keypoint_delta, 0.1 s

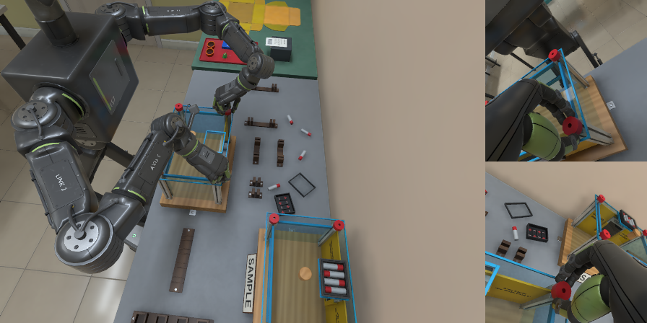R -61 679 396, 1 100 1, 95 -1 -31, 19, tips 14 25 124, 24 57 125, 6 59 125, -10 43 56, -22 42 51. L -37 679 670, 1 100 -1, 100 -1 2, 19, tips 15 -28 124, 23 -64 125, 6 -62 125, -10 -43 56, -22 -42 51. Base. Camera 892, 2 83 55, 100 -3 0

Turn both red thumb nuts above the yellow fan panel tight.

R498501501511499493483500503t502518495i498491497m500491496r500500500l500500500 L502501501485500502515500502t500489496i499507498m500505498r500501500l501501501
